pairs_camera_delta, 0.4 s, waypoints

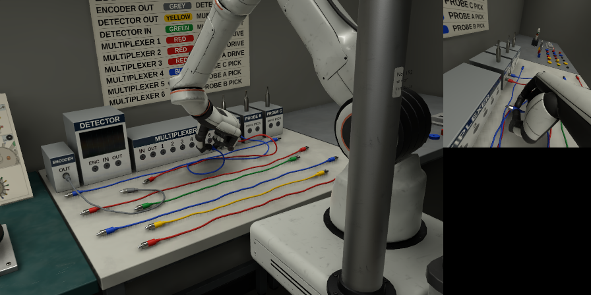R -27 8 1284, -17 76 63, 86 -20 46, 0, tips 24 50 155, 26 77 157, 9 64 89, -14 61 80, -31 60 72. Base. Camera 482, -4 -94 -34

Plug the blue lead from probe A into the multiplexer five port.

position x=-1 y=+1 z=+2 rotation rx=+1.0 ry=+0.4 rz=-0.2 thumb thumb_x=+1 thumb_y=+5 thumb_z=-2 index index_x=+1 index_y=-4 index_z=-3 middle middle_x=+0 middle_y=+1 middle_z=-1 ring ring_x=+0 ring_y=+0 ring_z=+0 little little_x=+1 little_y=+0 little_z=+0 | base forward=+0 left=+0 turn_left=+0.0
